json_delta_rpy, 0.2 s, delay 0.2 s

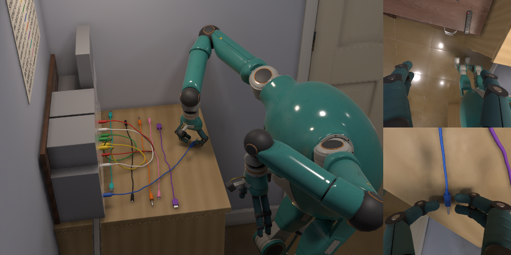R 324 -342 20, -7 -14 -99, 68 -73 5, 25, tips 0 -22 129, 12 21 131, -12 21 130. L 366 311 261, 0 0 -100, 0 -100 0, 126, tips 0 75 145, 12 -74 147, -12 -74 147. Base. Camera 847 1272 1305, -25 -77 -58, -95 31 -1

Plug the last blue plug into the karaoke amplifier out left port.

{"right": {"position": {"x": -0.3, "y": -0.1, "z": -5.8}, "grip": 0.10, "index": {"index_x": 0.0, "index_y": -2.7, "index_z": 0.0}, "middle": {"middle_x": 0.0, "middle_y": -2.7, "middle_z": 0.0}}}
